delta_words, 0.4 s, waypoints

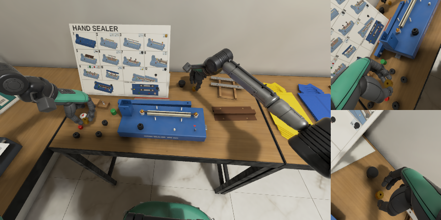R 137 454 507, 0 100 1, -19 -1 98, 33, tips 15 23 124, 24 71 125, 6 71 125, -10 40 66, -21 39 59. L -285 399 275, -12 98 -17, -58 -20 -79, 14, tips 15 -31 124, 24 -60 126, 7 -61 125, -10 -41 57, -22 -41 51. Base. Head 4 43. Camera 495, -1 79 62, 100 1 0

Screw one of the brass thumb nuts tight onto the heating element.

R right 0 open 1t500500500m500500500r500500500l500500500 L right 49 up 30 away 16 tipaway 1 ccw 1 tipright 1 close 14t504482495i498510496m499508497r500498499l500500500 B500500500
